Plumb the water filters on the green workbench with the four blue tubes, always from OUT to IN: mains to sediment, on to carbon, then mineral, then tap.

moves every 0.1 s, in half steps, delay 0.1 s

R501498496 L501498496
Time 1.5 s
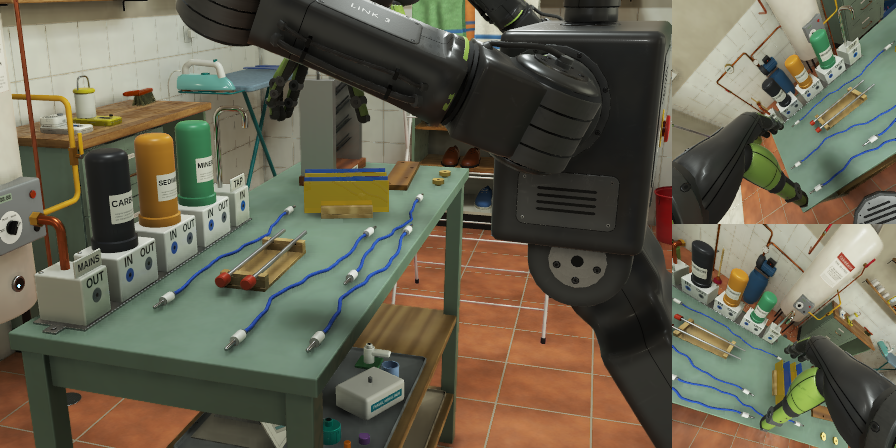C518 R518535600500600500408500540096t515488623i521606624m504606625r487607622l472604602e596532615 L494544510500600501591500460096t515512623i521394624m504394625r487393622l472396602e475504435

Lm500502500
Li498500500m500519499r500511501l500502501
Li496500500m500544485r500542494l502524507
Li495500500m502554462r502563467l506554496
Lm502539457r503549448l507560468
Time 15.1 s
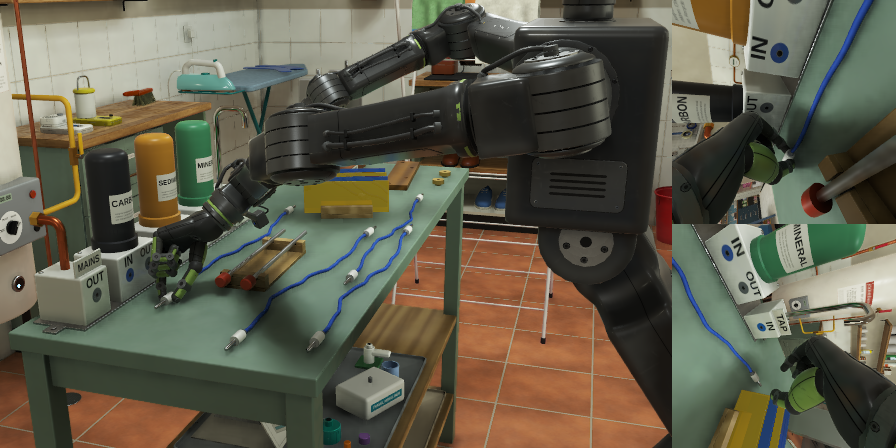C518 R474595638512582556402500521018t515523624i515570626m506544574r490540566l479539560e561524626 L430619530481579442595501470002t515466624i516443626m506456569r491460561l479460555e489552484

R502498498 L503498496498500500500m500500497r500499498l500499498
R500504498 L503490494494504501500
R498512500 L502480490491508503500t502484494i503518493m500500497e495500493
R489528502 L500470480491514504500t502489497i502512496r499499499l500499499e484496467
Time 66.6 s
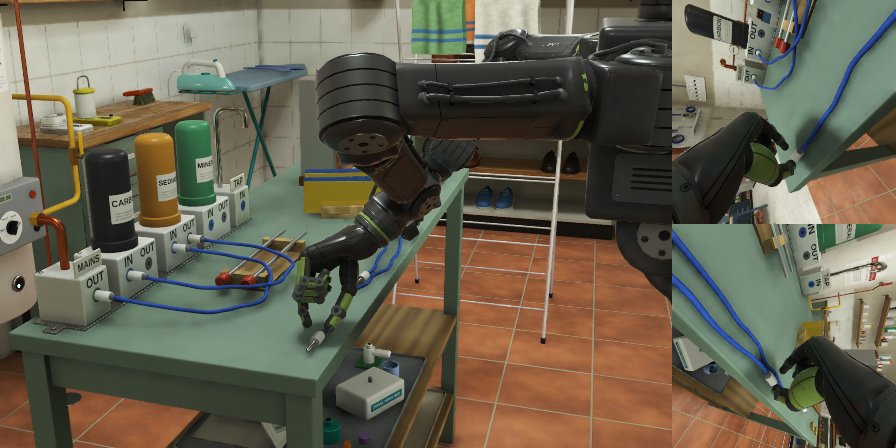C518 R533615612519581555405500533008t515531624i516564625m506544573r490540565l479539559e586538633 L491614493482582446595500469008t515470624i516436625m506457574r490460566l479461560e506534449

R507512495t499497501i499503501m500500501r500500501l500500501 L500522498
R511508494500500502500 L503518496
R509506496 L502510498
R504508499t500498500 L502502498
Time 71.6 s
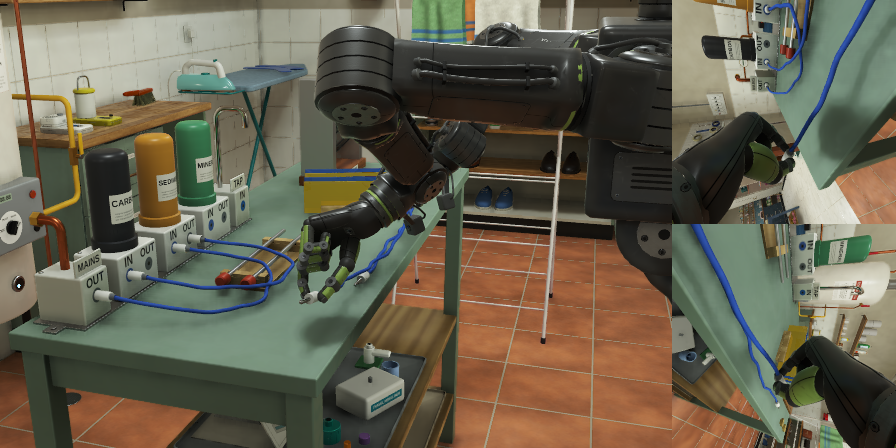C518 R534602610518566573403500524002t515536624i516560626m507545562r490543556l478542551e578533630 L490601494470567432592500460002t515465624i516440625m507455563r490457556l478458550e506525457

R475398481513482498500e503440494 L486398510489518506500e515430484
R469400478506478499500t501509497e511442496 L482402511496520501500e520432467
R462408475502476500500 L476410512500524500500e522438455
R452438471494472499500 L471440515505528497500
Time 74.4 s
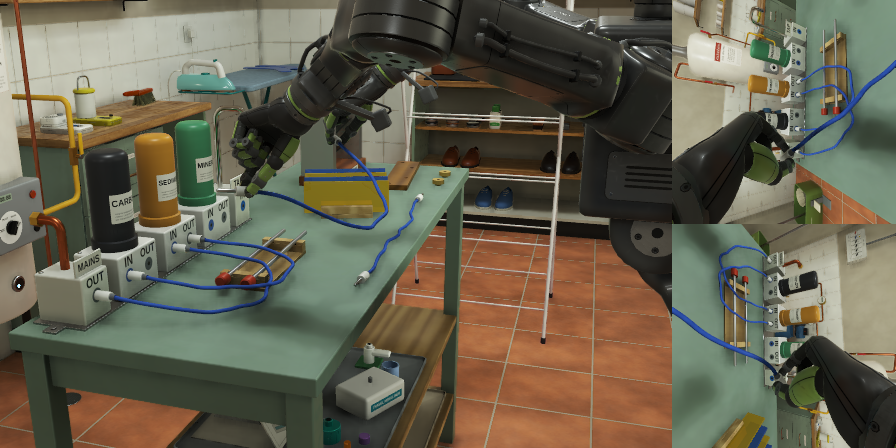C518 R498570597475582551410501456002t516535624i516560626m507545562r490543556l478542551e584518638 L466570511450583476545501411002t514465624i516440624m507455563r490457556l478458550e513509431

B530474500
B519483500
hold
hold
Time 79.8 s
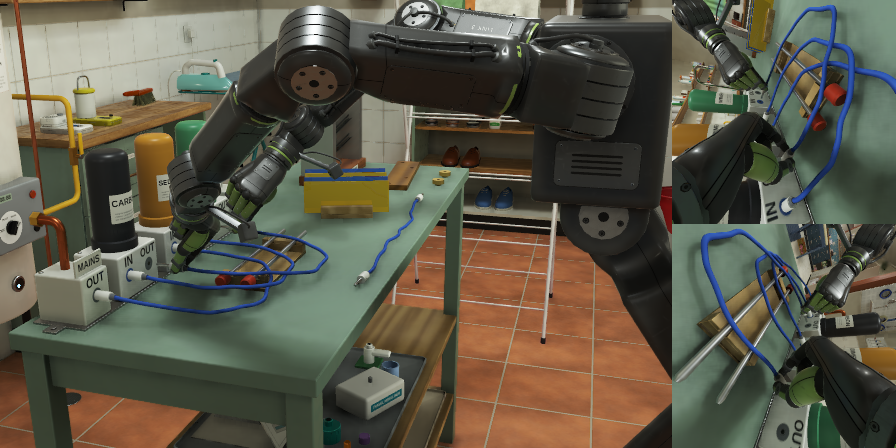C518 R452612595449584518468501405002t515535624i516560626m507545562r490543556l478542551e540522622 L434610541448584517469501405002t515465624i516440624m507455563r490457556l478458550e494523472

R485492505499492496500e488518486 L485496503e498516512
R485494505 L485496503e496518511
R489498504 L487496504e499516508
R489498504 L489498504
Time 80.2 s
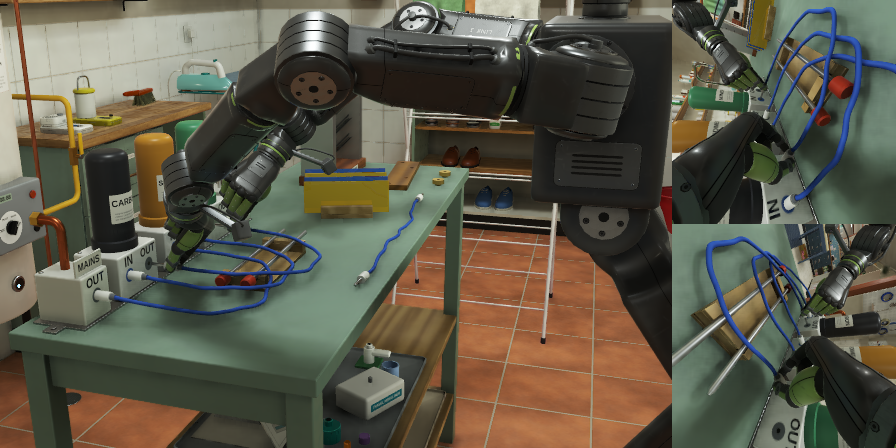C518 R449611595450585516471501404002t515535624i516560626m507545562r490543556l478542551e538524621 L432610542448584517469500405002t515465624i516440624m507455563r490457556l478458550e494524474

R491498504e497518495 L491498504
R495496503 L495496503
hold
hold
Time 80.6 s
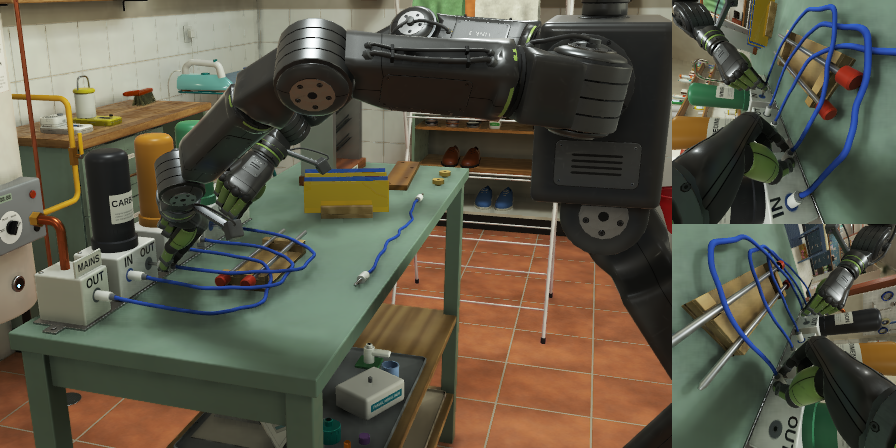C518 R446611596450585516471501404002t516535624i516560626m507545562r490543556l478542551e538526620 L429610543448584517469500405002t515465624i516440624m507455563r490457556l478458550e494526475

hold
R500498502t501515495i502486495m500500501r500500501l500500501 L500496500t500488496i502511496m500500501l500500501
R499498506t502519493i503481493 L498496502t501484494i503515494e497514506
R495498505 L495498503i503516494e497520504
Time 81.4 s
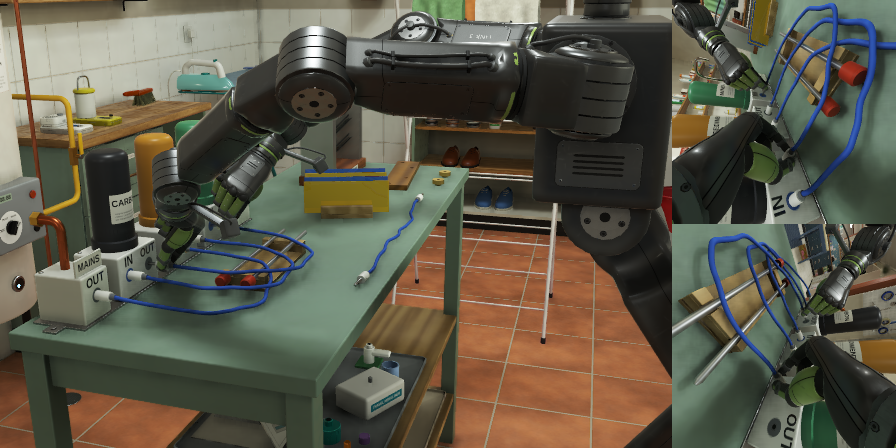C518 R445611597451585516471501404001t517536624i518559626m507545563r490543556l478542551e537529619 L427610543448584518469501405001t516464624i517441624m507455563r490457556l478458551e494529476

R496498501t503534482i504465480 Lt502471487i503528486
Rt504537479i507462477 Lt501468484i501531483
Lt504465482i506534481
Rt503529486i505470485 Lt503473487i505526487
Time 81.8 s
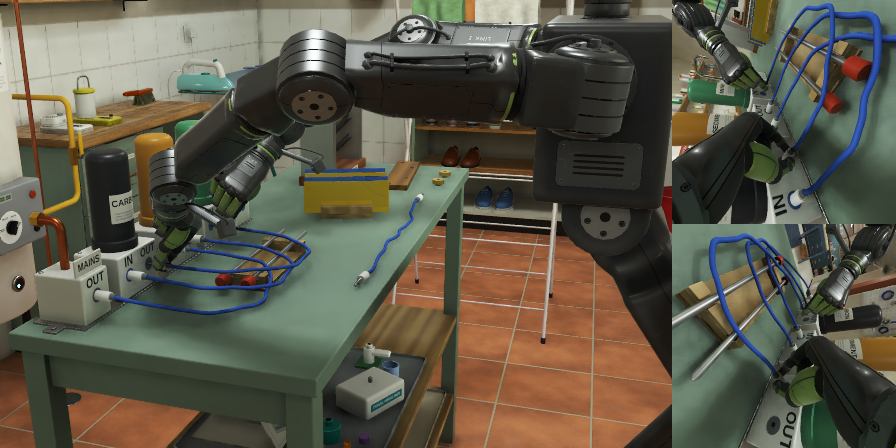C518 R444611597451586516472501404000t516537623i516559626m507545563r490543556l478542551e537530619 L426610543448584517469501405000t515464624i517442624m507455562r490457556l478458551e494530477

Rt501510497i502489497 L498498500t501491497i501509497e501508496
R500496502t500499500i500501500e501510504 Lt500501500i500499500e499510494
Rt500497500i500503500 Lt500503500i501497500
Rt499495500i499504500 L502498498500498500500
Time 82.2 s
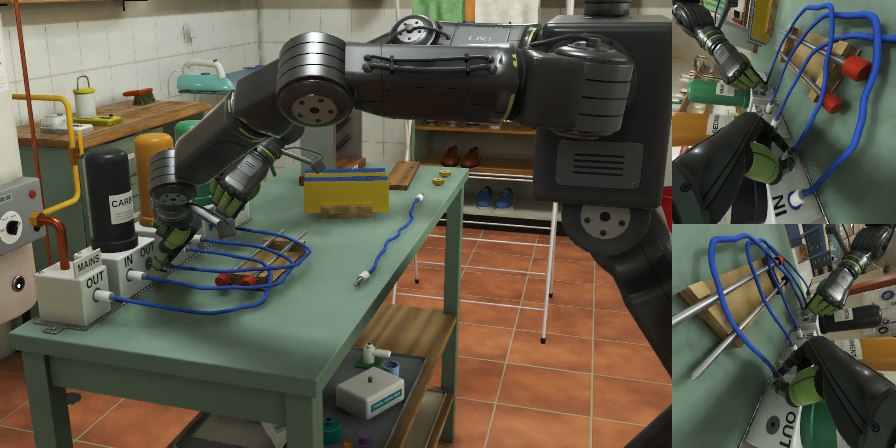C518 R444611597451586516472501404002t517536624i517561626m507545563r490543556l478542551e537530619 L426610543448584517469500405002t516465624i516440624m507455562r490457556l478458551e493530476

R509498497t499494500i499504499m500498503r500498504l501498502 L513496496500498498500
R522498492500502500500i499502499m500499504r500499503l501498503 L523496494499500496500
R526498489500504500500t499498500m500499507r500498506l500498506 L526496492e501496486
R524496488m500500506r500500504e508494512 L526496492498500498500t500502500m500500501r500501501l500500501e499500484
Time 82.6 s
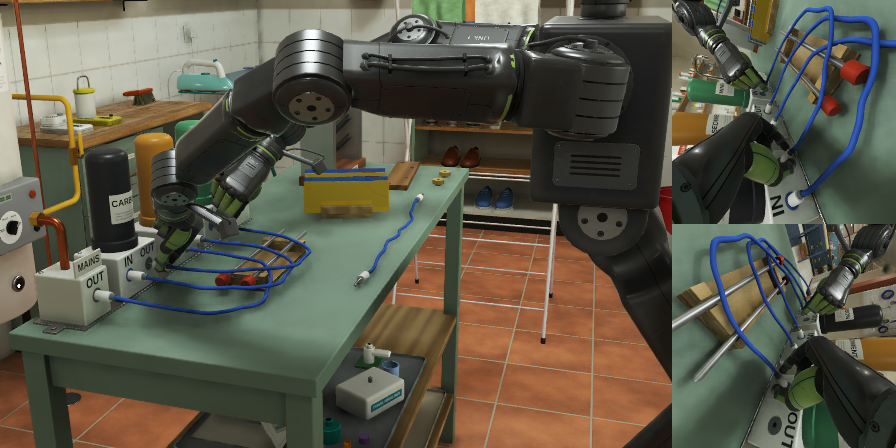C518 R445611597451585516471501404009t516530624i516565625m507544566r490542559l479540553e538529621 L428610543450585517469501405005t516467624i517438624m507455562r490457556l478458551e494528475

R516498493500502500500i500499500m500500503r500500504e506502509 L517498495t500503501i499500501m500501506r500502503l500500503
Rm499500502r500500502l500500502 Li499499501r500504504l500501503
Rm499500502r500500502 Li499498501m499500506r500502506l501502505
Rr500500502l501500502 Lt500501500m499502504r500500504l500501503
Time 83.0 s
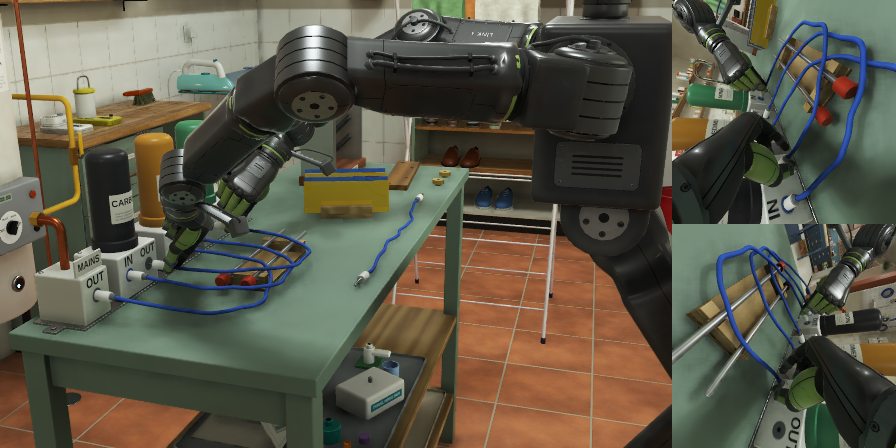C518 R448611596451585517469501405010t515529624i515565625m507543571r490541564l478539558e540528623 L431610542451585516470500405008t515470624i516438625m507457567r490459559l478459554e494528471

Rm500500502 Li499499500m500501504r500500503l500500503
Rm500500502r500499501 Lr500500502l500500502
Lm500499503r500500502
Lr500500502
Ll501500501
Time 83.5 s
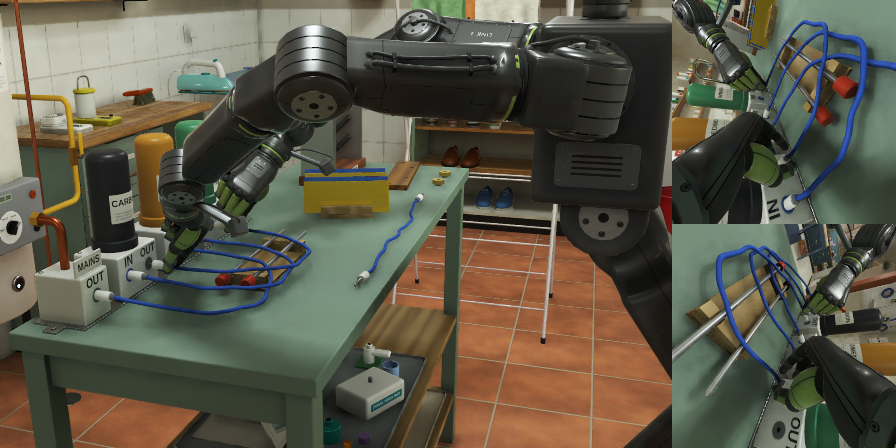C518 R448611596451585517469501405009t515529624i516565625m506543574r490540566l479539560e540528623 L431610542451585516469500405009t515471624i515436625m507457573r490460565l478460558e494528472

Lm500499501r500500501
Ll500501501
Ll500501501
hold
L502498500
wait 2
Rt500503500i500495500 Lt500495500i501505500
L504496501
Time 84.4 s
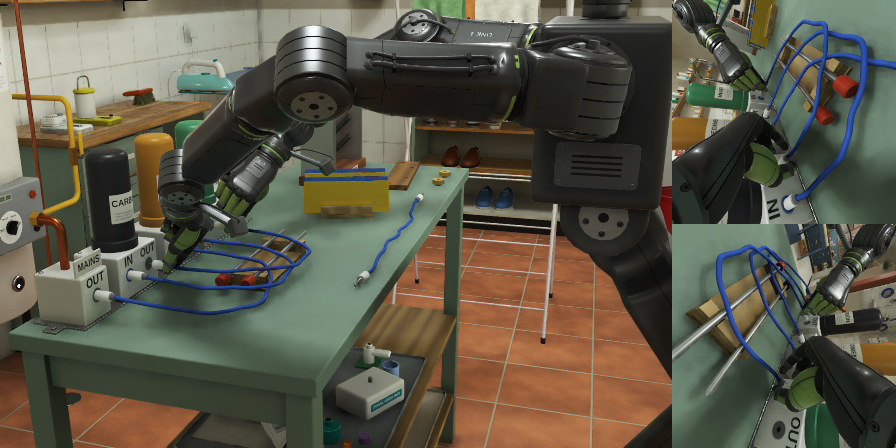C518 R448611596451585517469501405009t515530624i516564625m506543574r490540566l479539560e540528623 L431610542451585516470500405009t515471624i515436625m507456574r490460566l479461560e494528472

R502498498t500503501i500495500 Li501505500
R502500498t500503501i501495500 Lt499496500i500505500
Rt500504500i501495500 Lt499496500i500505500
Rt500506500i501495500 L502498500t500496500i500505500
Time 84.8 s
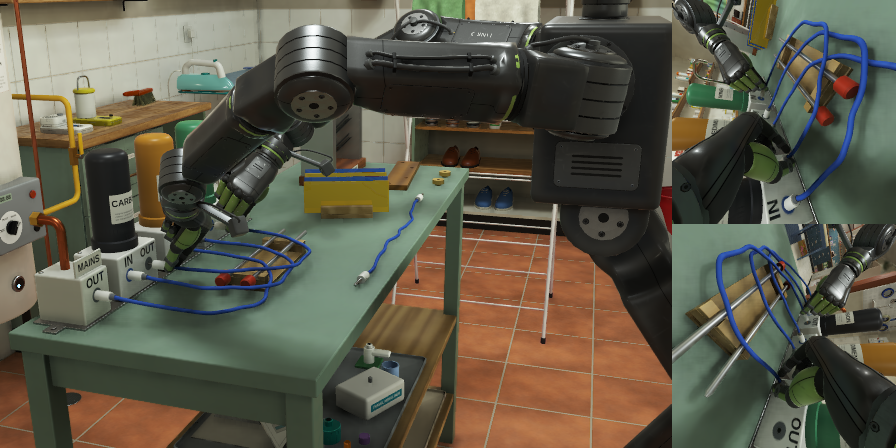C518 R448611595451585517469501405002t515533625i516558626m506543574r490540566l479539560e540528623 L431610542451585516469500405000t515465624i516443626m506456575r490460566l479461560e494528472

Rt499506500i500495500 L495496503t500496500i501506500
R502498500t499500499i500494499 L487496506t500495500i500501500e497518516
R493498505t500500499i501493498 L479496506t500492498i501509497e497526516
R484498507t500506499i501496499e495522493 L477498506t500489496i502512496m500500498r500500499l500500498e495528515
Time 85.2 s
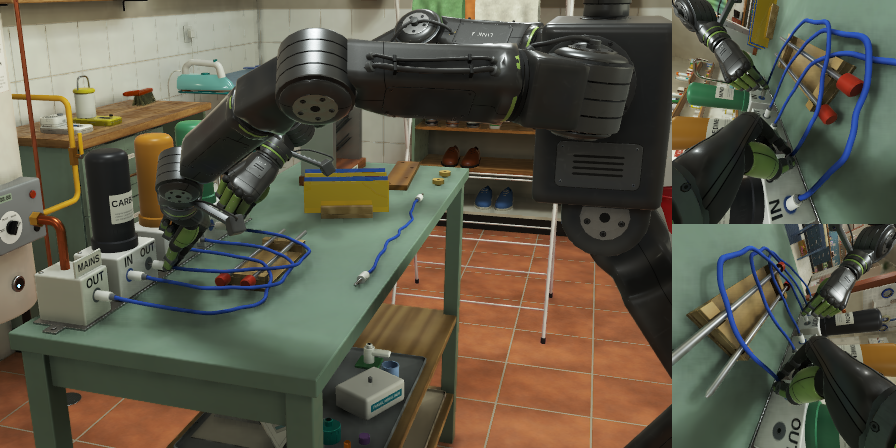C518 R448611595451585517469501405000t515535625i516553626m506543574r490540566l479539560e540528623 L429610543451585516469500405000t516463625i516444626m506456575r490460566l479461560e494529473

R480498511t500513497i501491497m500500499r500500499l500500499 L477498506t499490497m500500497r500500498
R477498512t499515496i502490496m500500498r500500498l500500498 L471500505
R476500512t499514496i502488496m500500497r500500497 L469500504i501510497r500499498l501499499
R471500515t498515495i502487495m500500497l500500498e495524493 L465500504m500500499
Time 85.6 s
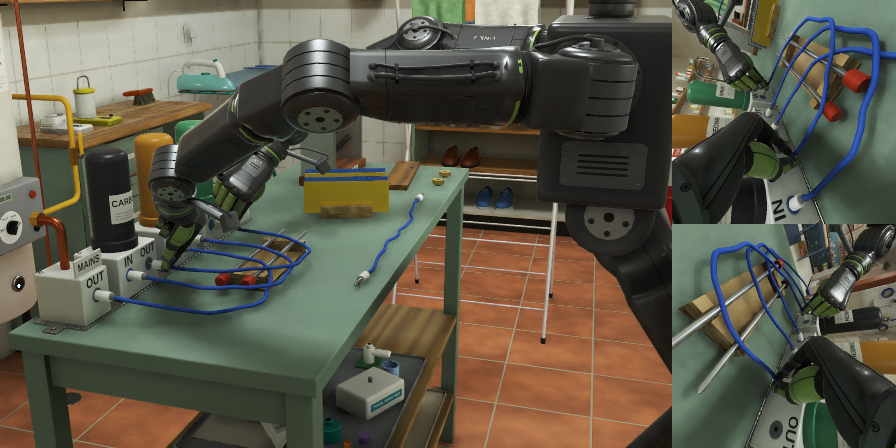C518 R446611596451586516470501405000t519536625i517554626m506543573r490540564l479539558e538531622 L429609544452586516468501405000t519464625i517447626m506456572r490460564l478461558e494532475

R469500517t497515495r500501498l500501498 Le500522512
R468500519t496512497i501491497 Li501510497
R470500521
hold
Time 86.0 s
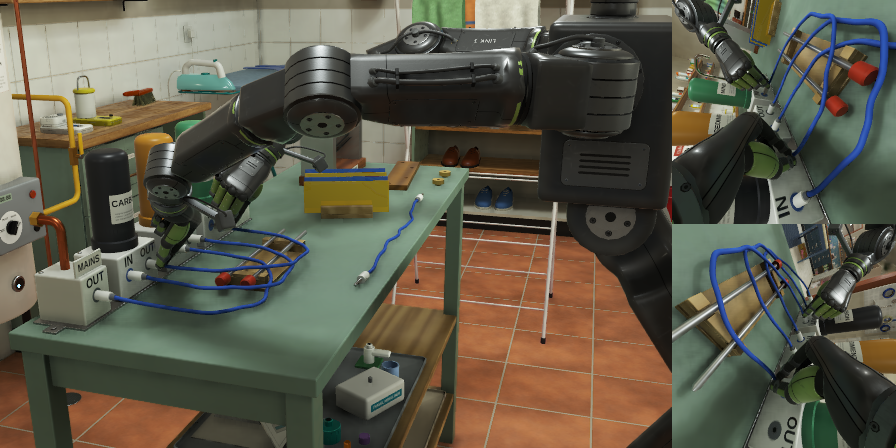C518 R445611596453587515471501404000t520535626i517552626m506543570r490541562l479540556e538534620 L426609544451586516469500405000t518463625i517448626m507456571r490459563l479460557e493534477

R470502521
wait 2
R465500522
R461498523
hold
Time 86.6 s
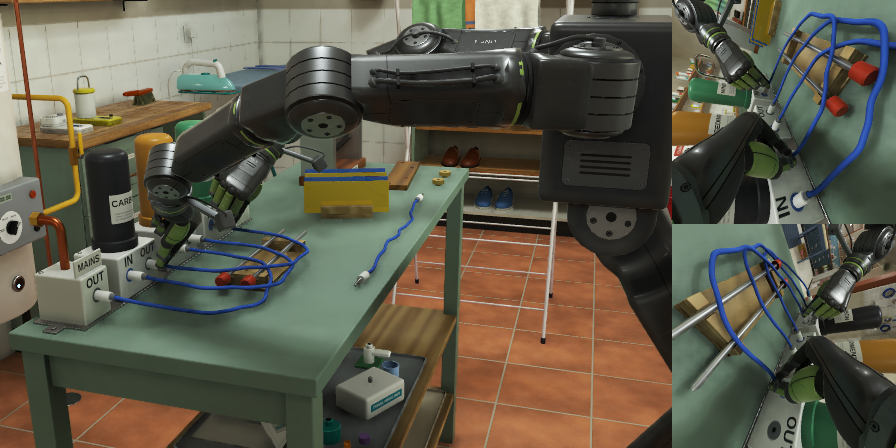C518 R445610596453587515471501404000t521534626i518552626m506543570r490541562l479540556e537535620 L426609544451586516469500405000t518463625i517448626m507456571r490459563l479460557e493535477

hold
Rt496513496r500500501 L480504500
hold
hold
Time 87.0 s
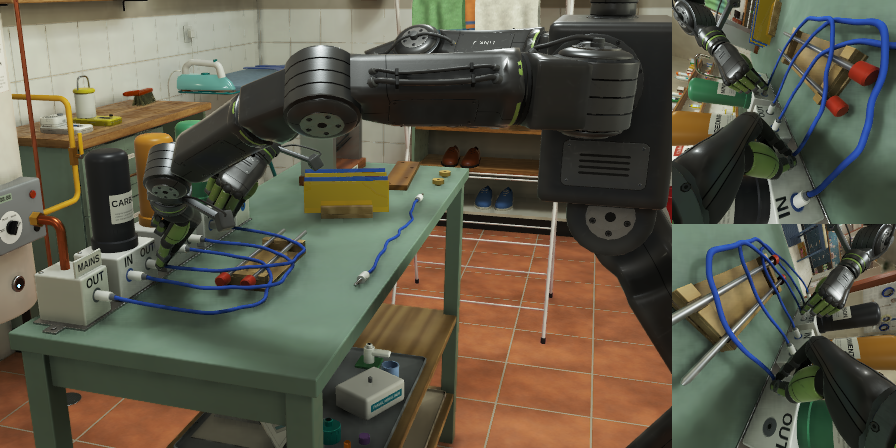C518 R443610597452586516470501405000t520535626i518551626m506543570r490541562l479540556e537535619 L426609544451586516469501405000t518464625i517448626m507456571r490459563l479460557e493534477

R492504513 L491504496
R505504507 L499504494t498488496i501509497l500500499e501496472
R509502504i501491497 L505504493m500500499e498500475
R512502502r500500499 L507504493r500500499e499504482
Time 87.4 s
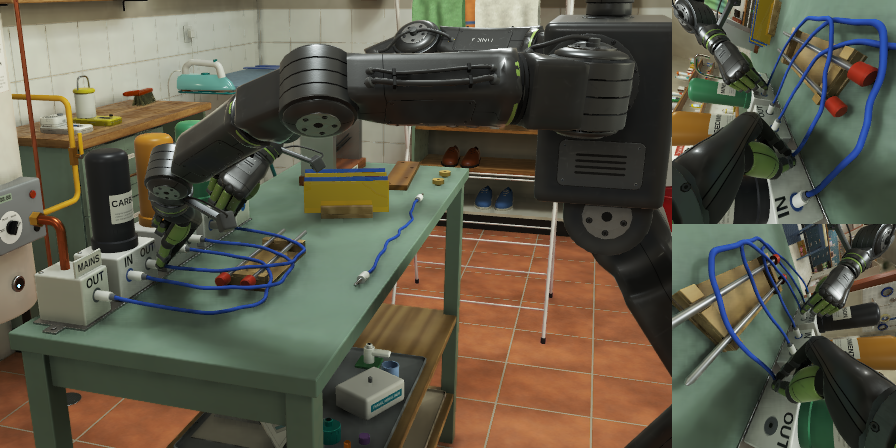C518 R444610597451586517469501405000t517537625i517553626m506543570r490541563l479540556e538533621 L427609544451586516469500405000t517463625i516448626m507456571r490459563l479460557e493534475

R510502500 L507502493e502502490
Rm500500499 Lm500500499
R508502499 Lr500500499l500500499
hold
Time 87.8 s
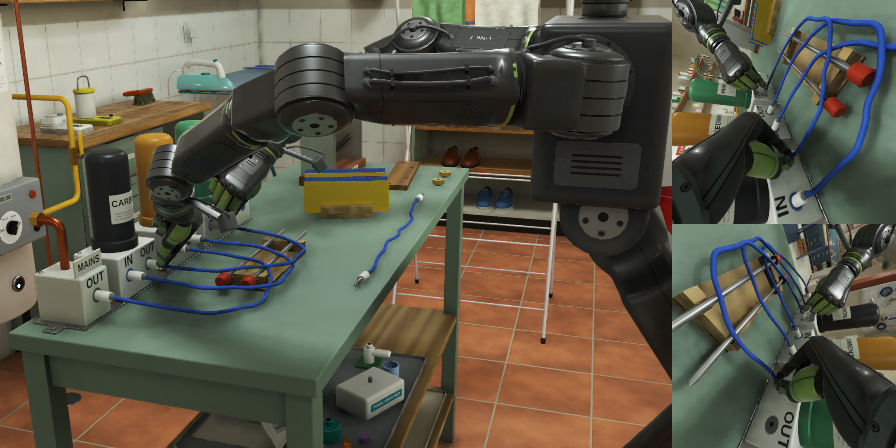C518 R444610597451585517469501405000t515540624i517554626m506543570r490541562l479540556e539531623 L427609544450585516470501405000t515460624i516447626m507456570r490459562l479460556e493533472

Rl500500499 Lt501493498
R506504503t501500500i500497499m500500501l501500500 L503506496t501500500i501503499m500500501r500500501l500500501
R504504503t501489501i499509500m500500503r500500502l500500502 Lt501511501i499488501m500500503r500500502l500500502
R502504502t501482501i498518500m500500504l500500502 L501506496t501518501i499484500m500500505
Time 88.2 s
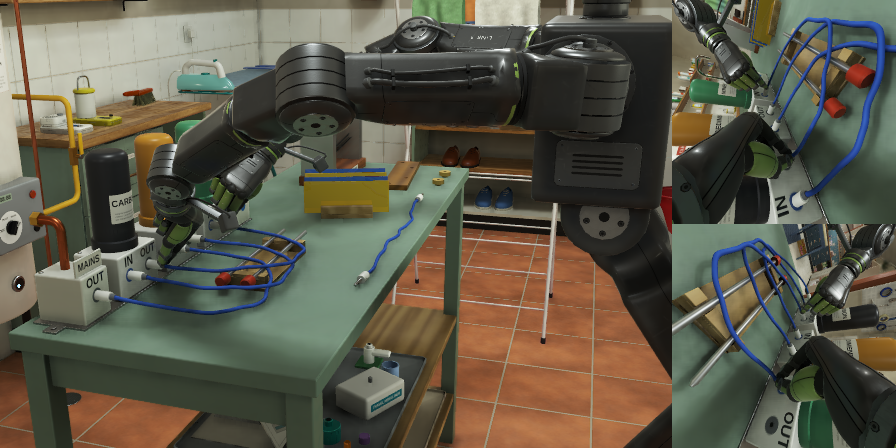C518 R445610597450585517469501405000t514542624i516553626m506543570r490541562l479540556e539531623 L427609543450585517470501405000t514459624i517448626m507456570r490459562l479460556e494533472

Rt501483500i499519499m500500504 Lt500516500i498481500r500500502l500500502
R502494498i499511499r499500502l500500501 L502496500i499485498r500500502
R509488497500500502500t500496500 L506490499i500494499
R522482500501506508500i500499500l500500501 L513486498505494507500t500501500r500500502l500501501
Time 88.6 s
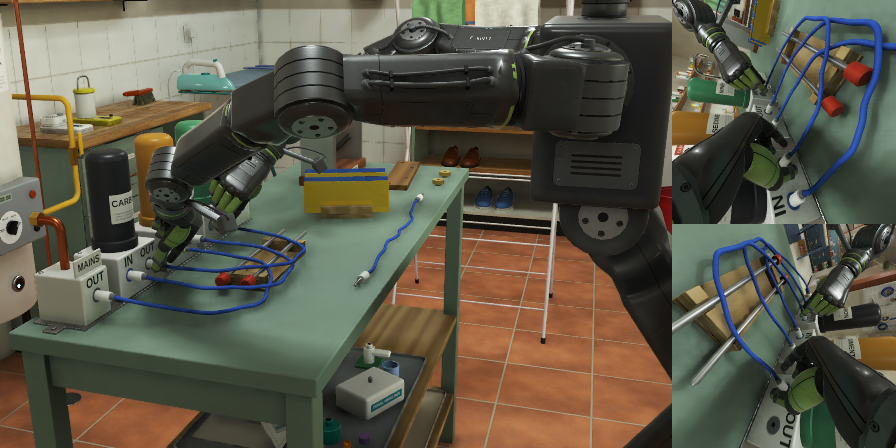C518 R445610597451585517469501405018t515524624i515571625m506543575r490541565l478540558e539531623 L427609543451585516470500405019t515476624i515428626m507456574r490459565l478460558e494533472

R538476501499514514500r500499501 L518484499508486512500i500502500
R559466509499522518500l501499501 L528478503510480512500
R578460520499528516500 L540474505512474510500
R586460530498530514500 L550474507510472510500l501500500
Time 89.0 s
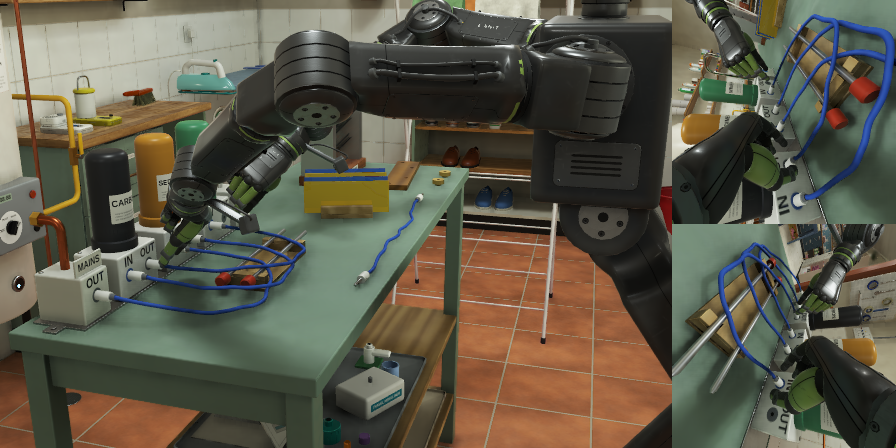C518 R454604599444580523457497410018t515523625i515570625m506543575r490540566l479539559e546523631 L431606543443580515481505402019t515477624i515429626m507456574r490459566l478461559e494529466

R589462534496532511500 L554476506509470508500
R588466540496530509500 L556478506507472505500
R588470544497530506500e571480547 L558480506508472503500
R586474544498530502500e576498550 L558482506506472501500e504476509
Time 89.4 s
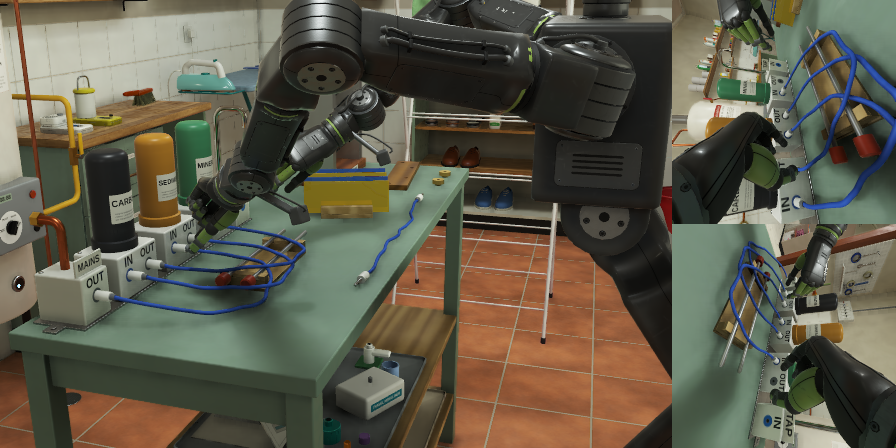C518 R473596608444576534438490422018t515523625i515570625m506543575r490540566l479539559e561512642 L443601545436577508502511401019t515477624i515430626m507456574r490459566l479461559e496519463

R585476546498530500500e583510549 L557486508502472498500e501492508
R583482549498528498500e585518546 L559490509499472496500e498502510
R582486553499530496500e588526540 L564490507497472493500e496508513
R581492555499530492500e589534534 L564494507496472491500e493514515
